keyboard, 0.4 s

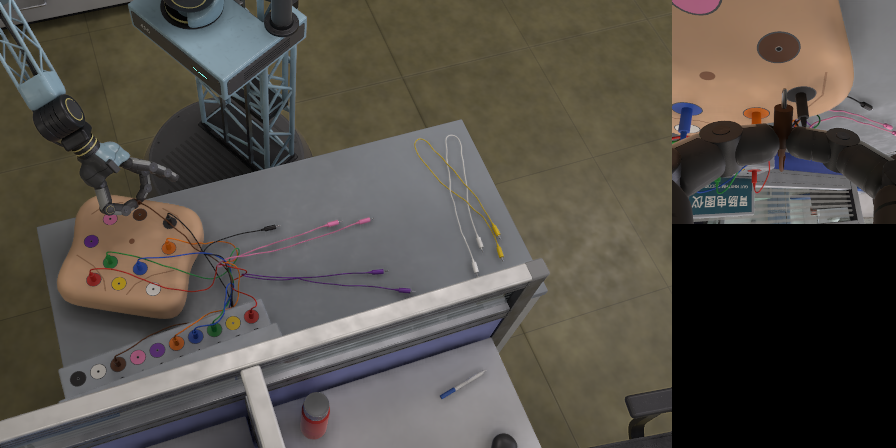R -369 1657 942, 53 80 -29, 58 -9 81, 4, tips 0 -16 157, 30 96 176, 0 12 160, -30 97 175. Base. Camera 1811, 5 88 48, 100 -6 0

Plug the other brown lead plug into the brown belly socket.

> d17 f30 s8 k5 q4 l7 x4
